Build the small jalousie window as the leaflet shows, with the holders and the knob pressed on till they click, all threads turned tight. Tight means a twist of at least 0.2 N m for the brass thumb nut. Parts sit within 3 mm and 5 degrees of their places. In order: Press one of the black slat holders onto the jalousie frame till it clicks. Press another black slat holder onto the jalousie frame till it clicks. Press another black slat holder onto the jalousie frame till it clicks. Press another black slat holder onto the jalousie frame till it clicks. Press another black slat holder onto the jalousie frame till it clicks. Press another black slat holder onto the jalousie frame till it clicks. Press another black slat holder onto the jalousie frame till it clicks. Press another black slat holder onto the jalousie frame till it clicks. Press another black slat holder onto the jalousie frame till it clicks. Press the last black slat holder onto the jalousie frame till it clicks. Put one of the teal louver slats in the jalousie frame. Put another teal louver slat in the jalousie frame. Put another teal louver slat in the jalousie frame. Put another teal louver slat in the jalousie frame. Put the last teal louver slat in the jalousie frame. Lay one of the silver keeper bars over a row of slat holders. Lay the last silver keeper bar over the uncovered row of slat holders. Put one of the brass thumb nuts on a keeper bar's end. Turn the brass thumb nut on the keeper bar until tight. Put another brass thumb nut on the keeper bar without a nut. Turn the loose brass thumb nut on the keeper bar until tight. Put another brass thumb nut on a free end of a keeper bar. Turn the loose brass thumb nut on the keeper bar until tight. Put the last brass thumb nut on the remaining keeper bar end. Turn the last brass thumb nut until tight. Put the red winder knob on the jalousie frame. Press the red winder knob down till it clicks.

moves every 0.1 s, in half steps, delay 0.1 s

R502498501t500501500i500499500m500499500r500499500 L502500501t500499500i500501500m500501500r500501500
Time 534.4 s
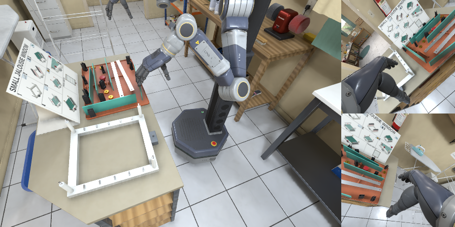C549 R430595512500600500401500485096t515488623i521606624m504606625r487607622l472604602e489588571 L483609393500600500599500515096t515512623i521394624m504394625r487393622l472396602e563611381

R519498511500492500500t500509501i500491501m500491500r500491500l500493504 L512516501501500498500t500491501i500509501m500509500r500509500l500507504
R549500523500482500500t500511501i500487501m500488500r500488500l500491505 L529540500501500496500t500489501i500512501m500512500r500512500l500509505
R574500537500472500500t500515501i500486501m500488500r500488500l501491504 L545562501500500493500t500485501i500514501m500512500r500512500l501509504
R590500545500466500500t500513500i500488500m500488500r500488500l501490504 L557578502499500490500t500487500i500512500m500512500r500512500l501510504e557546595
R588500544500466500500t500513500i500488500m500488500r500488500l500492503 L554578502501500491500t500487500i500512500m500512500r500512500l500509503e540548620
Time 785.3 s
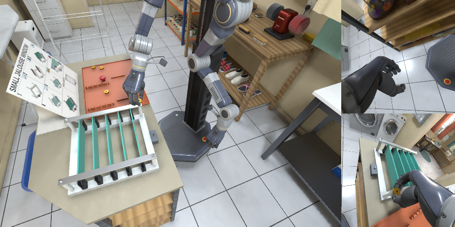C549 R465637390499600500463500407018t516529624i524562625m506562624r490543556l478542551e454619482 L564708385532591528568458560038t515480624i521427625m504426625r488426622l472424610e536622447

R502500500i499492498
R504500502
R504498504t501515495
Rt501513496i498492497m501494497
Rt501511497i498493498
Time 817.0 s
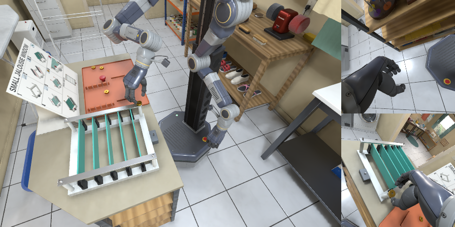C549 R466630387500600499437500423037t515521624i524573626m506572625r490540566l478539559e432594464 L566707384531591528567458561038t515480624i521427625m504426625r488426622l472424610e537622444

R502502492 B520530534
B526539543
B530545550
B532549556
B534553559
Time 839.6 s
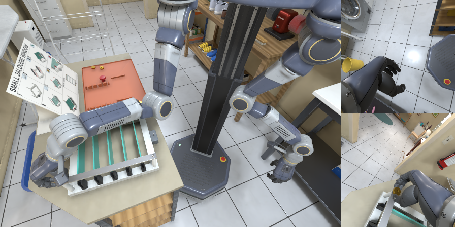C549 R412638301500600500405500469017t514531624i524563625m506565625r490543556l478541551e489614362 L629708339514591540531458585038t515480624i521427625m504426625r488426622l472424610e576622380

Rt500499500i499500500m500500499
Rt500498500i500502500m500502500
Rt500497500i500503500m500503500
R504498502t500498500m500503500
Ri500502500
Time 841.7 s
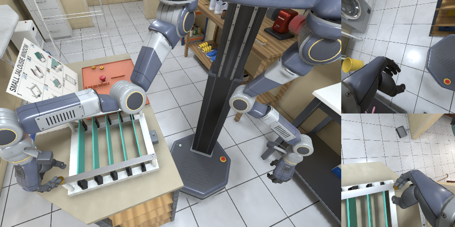C549 R413633305518588544466547419028t515526624i524568625m507568625r490541565l478539559e467594352 L629708339514591540531458585038t515480624i521427625m504426625r488426622l472424610e576622380

R506512501500542500500
R509512500500582500500i500502501
R510510498500608500500m500502501
R510510498501616498500i500504501
R508510497501618498500i501505501m500503501
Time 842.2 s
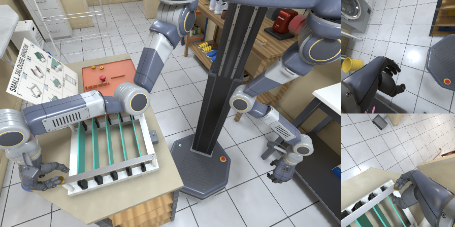C549 R414634303537589527429546447025t515526624i523565625m506566624r490541566l479539560e470596352 L629708340514591540531458585038t515480624i521427625m504426625r488426622l472424610e576622380

R507510495502618496500i501506501
R507510495502618496500i501506502m500504502
R505510494501616498500i501507502
R504512493501616498500
R501512494501618498500
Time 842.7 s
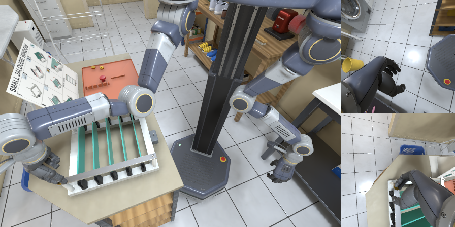C549 R414634300539589474425546547026t515526624i523566625m506568625r490541566l479539560e474593347 L629708340514591540531458585038t515480624i521427625m504426625r488426622l472424610e576622380

R501512494501618498500i501507501
R498512495499616497500
R497512496499616497500i502508501m499503502
R496514498499618497500
R498514499498592499500
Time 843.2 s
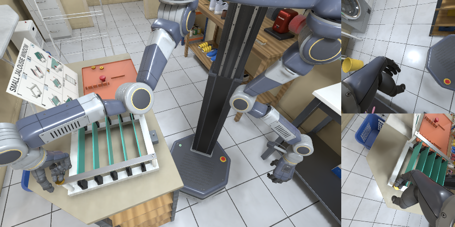C549 R411634298496589454507546588027t515526624i523567625m506568625r490541566l479539560e472584343 L629708340514591540531458585038t515480624i521427625m504426625r488426622l472424610e576622380

R501514498498544499500
R501512498498512499500m500504502
Ri501508502
hold
R503510499
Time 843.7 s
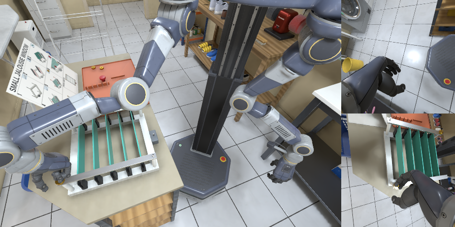C549 R410633298482588457533547582028t515526624i524568625m506568626r490541566l479539560e471582343 L630708340514591540531458585038t515480624i521427625m504426625r488426622l472424610e576622380

R503500499
R504492500500490500500m501503500
R506490501500450500500
R510492503498408499500i500503500m500498498e517522502
R510494503498390499500i499500500m500497499
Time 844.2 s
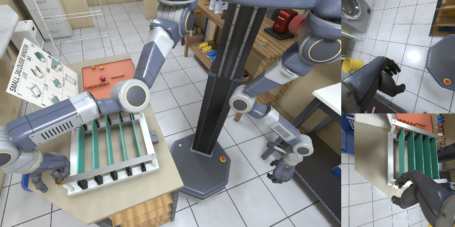C549 R410632297490589455519546586032t515526624i525574627m507572626r490541566l479539560e472584343 L629708339514590540531457585038t515480624i521427625m504426625r488426622l472424610e576622380

R509498505499388502500i499495499
R509500505499386502500i499494499
R509500505500386500500
R505498507500386500500
R506498510500386500500
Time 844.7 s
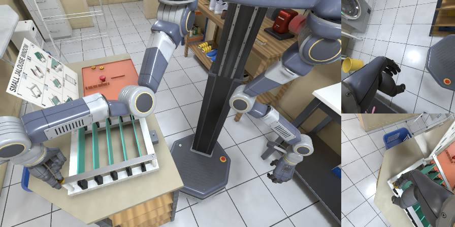C549 R414632299538588472429547552029t515525624i524569626m507569625r490541566l479539560e474593347 L629708339514591540531458585038t515480624i521427625m504426625r488426622l472424610e576622380

R504498509500386500500
R503500511500388500500
R500500509500388500500
R499500511500386500500
R498498508500386500500
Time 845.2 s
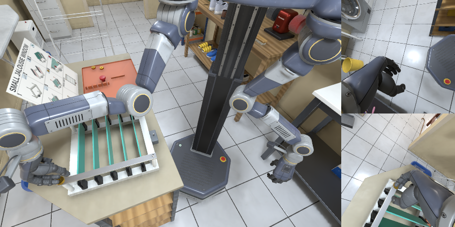C549 R415632303543588521420547462028t515525624i524569626m507569625r490541566l479539560e470595351 L629708339514591540531458585038t515480624i521427625m504426625r488426622l472424610e576622380

R496498507500386500500
R495498506498388499500
R495500506498388499500
R494500504500386500500
R495498502500386500500
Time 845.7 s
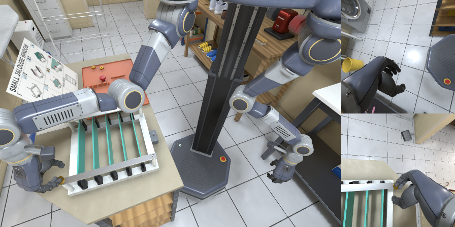C549 R412632305503588547495547412028t515525624i524569626m507569625r490541566l479539560e463591353 L629708339514591540531458585038t515480624i521427625m504426625r488426622l472424610e576622380

R496498500498388499500
R496498500498388499500
R495498497500386500500
R497500496500398500500
R500504500500440500500
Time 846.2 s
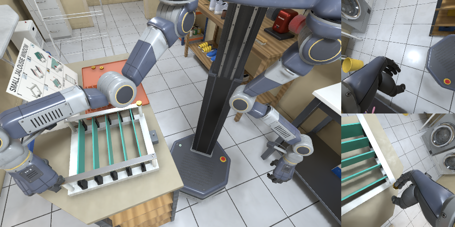C549 R408632303460588526575547453028t515525624i524569626m507569625r490541566l479539560e459584352 L629708339514591540531458585038t515480624i521427625m504426625r488426622l472424610e576622380

R502510501
R501514503500508500500
R503514504499528502500
R502512505499564502500e512518499
R503512508500596500500e516522499
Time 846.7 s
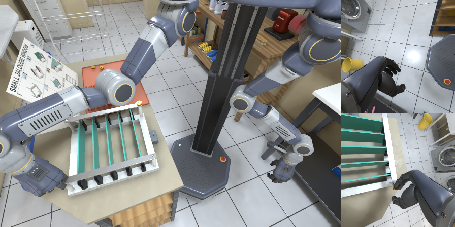C549 R408634303458588522578547459026t515525624i523566625m507567625r490541566l479539560e459585352 L630708340514591540531458585038t515480624i521427625m504426625r488426622l472424610e576622380

R503510508500610500500i501504501
R504510509502614501500i501506501m500503501
R507510508502614501500
R510510507502614501500i501507501m499504502
R511510505501614498500i501508501
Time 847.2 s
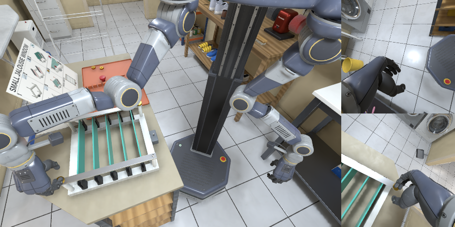C549 R411634304499589546501546411025t515526624i523565624m506566624r490541566l479539560e465592353 L629708339514591540531458585038t515480624i521427625m504426625r488426622l472424610e576622380

R510510503501614498500i502508502m500504502
R511510501503614499500i502508502m500505502
R510510498503614499500i502509502
R511512497501614498500
R509512496501614498500i502509502
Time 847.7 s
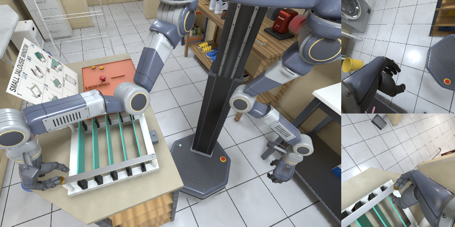C549 R414634303537589527428546448026t515526624i523566625m506568625r490541566l479539560e470596352 L629708340514591540531458585038t515480624i521427625m504426625r488426622l472424610e576622380

R507512495502614496500i502510502m501505502
R505512494502612496500
R504512493501612498500
R502514492499614497500
R500514491499614497500i502510501
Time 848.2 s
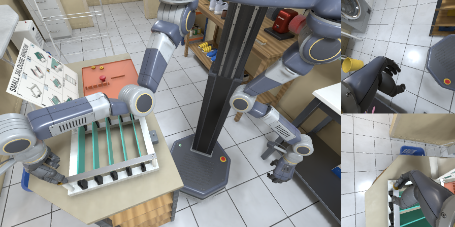C549 R414634300539589476423546544027t515526624i524567625m506569625r490541566l479539560e474593348 L629708340514591540531458585038t515480624i521427625m504426625r488426622l472424610e576622380

R499514493499612497500
R496514494499612497500m500503502
R496514495499614497500i502509502m500502502
R495514497499614497500
R496516500498602499500
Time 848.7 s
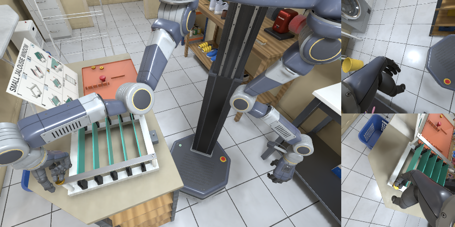C549 R411633298499589454501546589029t515526624i524569625m506570626r490541566l479539560e472585343 L630708340514591540531458585038t515480624i521427625m504426625r488426622l472424610e576622380

R498516499498562499500m500501501
hold
hold
R501514498i501508501m500501501
R501502498
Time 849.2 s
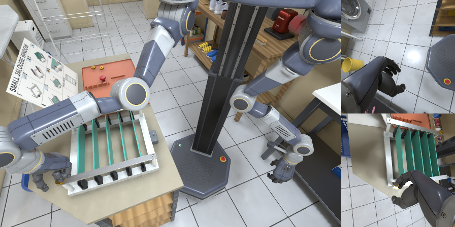C549 R410633298482589457533546582028t515526624i524569626m506569626r490541566l479539560e471582343 L630708340514591540531458585038t515480624i521427625m504426625r488426622l472424610e576622380

R501492498498494499500
R504490500498454499500i500507501
R508492502498412499500i500504501m500499499e519522503
R511494505500392500500i499500500m500498498
R511496505499386502500i499496499
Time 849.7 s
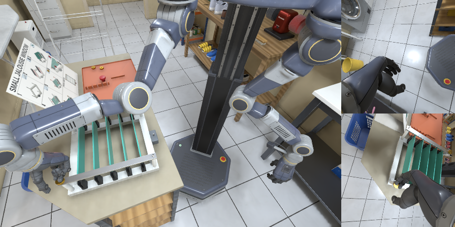C549 R412632297508588454485547587032t515526624i525576627m506569626r490541566l479539560e474587343 L629708339514591540531458585038t515480624i521427625m504426625r488426622l472424610e576622380

R509498505500386500500i499493499
R509500505500386500500
R505500507500386500500i500496499
R504500509500386500500
R504498509500388500500
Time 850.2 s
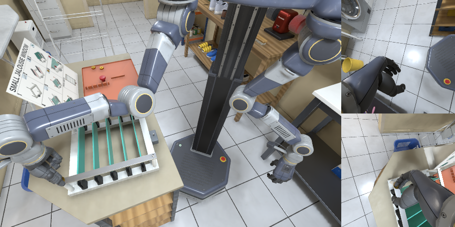C549 R415632300544588485416547528028t515525624i524568625m506568625r490541566l479539560e474594348 L629708339514591540531458585038t515480624i521427625m504426625r488426622l472424610e576622380

R503500511500388500500
R502500510498386499500
R499500511500386500500
R497498510500386500500
R496498507500388500500
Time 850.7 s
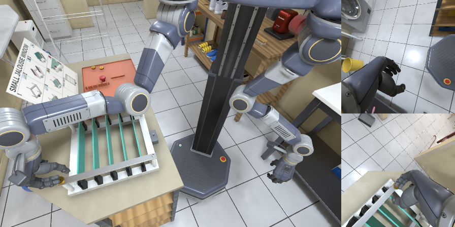C549 R414632304535588532435547440028t515525624i524568625m506568625r490541566l479539560e469595352 L629708339514591540531458585038t515480624i521427625m504426625r488426622l472424610e576622380

R495500506500388500500
R495498504498386499500
R495498504498386499500
R494498504500388500500
R495500502500388500500
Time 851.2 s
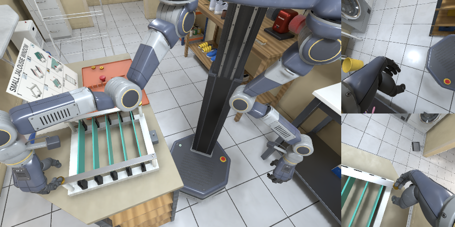C549 R410632305489588546521547415028t515525624i524568625m506568625r490541566l479539560e462590353 L629708339514591540531458585038t515480624i521427625m504426625r488426622l472424610e576622380

R495498497500386500500
R496498495498386499500
R497500496498394499500
R500504500500434500500
R502508501
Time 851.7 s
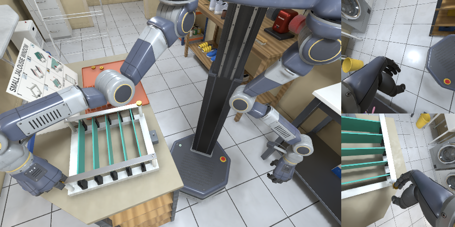C549 R408633303457588520580547464028t515525624i524568625m506568625r490541566l479539560e459584353 L629708339514591540531458585038t515480624i521427625m504426625r488426622l472424610e576622380

R501512503500508500500
R503514504500526500500
R504512506499560502500
R503510508500594500500i500503501m500502501e517524502
R504510509500610500500m500503502e521528499
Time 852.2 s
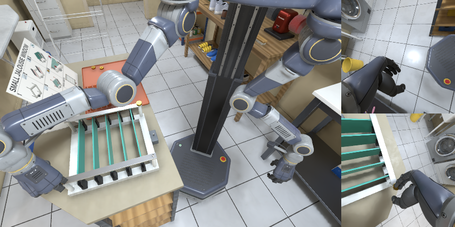C549 R409634304468589533561546436025t515525624i523565624m506566624r490541566l479539560e460587353 L630708340514591540531458585038t515480624i521427625m504426625r488426622l472424610e576622380

R507508508502614501500i501505502
R507508508502614501500i501506502m500504502
R508510506500614500500i501507502
R511510505501614498500i501508502m500505502
R512510504503614499500i501509502
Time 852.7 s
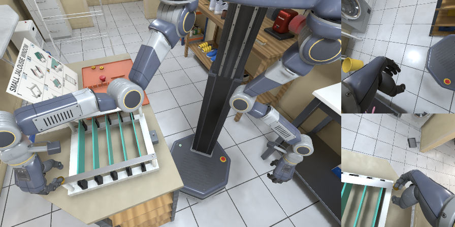C549 R412634305513589544474546415025t515526624i523565625m506567625r490541566l479539560e466594353 L629708340514591540531458585038t515480624i521427625m504426625r488426622l472424610e576622380

R512510499503612499500m500505502
R512512499503612499500i502509501
R511512497501614498500i502510501
R509512496502614496500m500504502
R507512495502612496500i502510502
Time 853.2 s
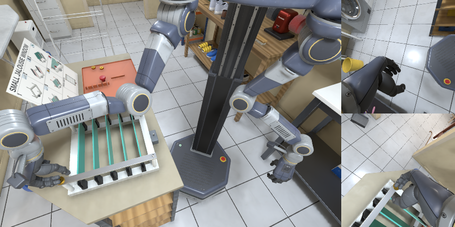C549 R414634303543589515416546471027t515526624i523567625m506568625r490541566l479539560e471596352 L629708340514591540531458585038t515480624i521427625m504426625r488426622l472424610e576622380

R506512492501612498500
R504512493499614497500i502510502m501504502
R502514492499614497500m501504502
R500514491499612497500
R499514493499612497500
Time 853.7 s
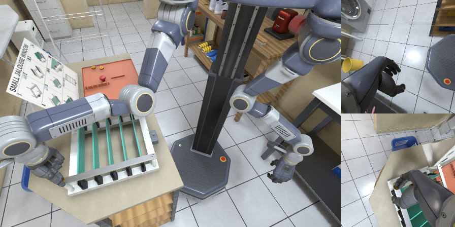C549 R414634299531589465439546565028t515526624i523568625m506569626r490541566l479539560e474593347 L630708340514591540531458585038t515480624i521427625m504426625r488426622l472424610e576622380

R496514494499612497500m501503502
R496514495499612497500
R495516497499614497500
R494516499498606499500
R496516498498566499500m500502501
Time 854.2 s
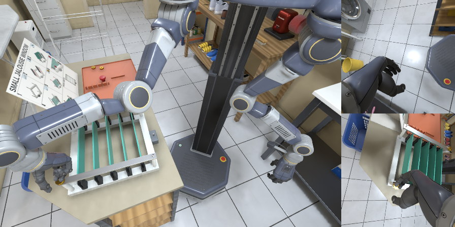C549 R410634298486589456524547585028t515526624i524569626m507569626r490541566l479539560e472584343 L630708340514591540531458585038t515480624i521427625m504426625r488426622l472424610e576622380

hold
hold
R501516498498502499500
Rm500501500
hold
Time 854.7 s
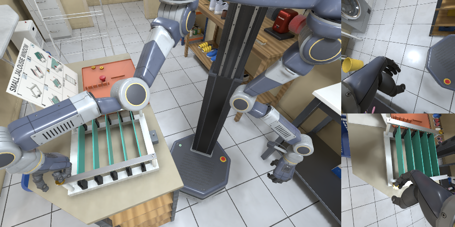C549 R410634298482589457533546582028t515526624i524569625m507569626r490541566l479539560e471583343 L630708340514591540531458585038t515480624i521427625m504426625r488426622l472424610e576622380

R501512498i501508501
R501502498
R501492498498492499500i501507501
R504490500498454499500m500499499
R507492504498412499500i500503501e519522503
R511494505500390500500i499497500e517528506
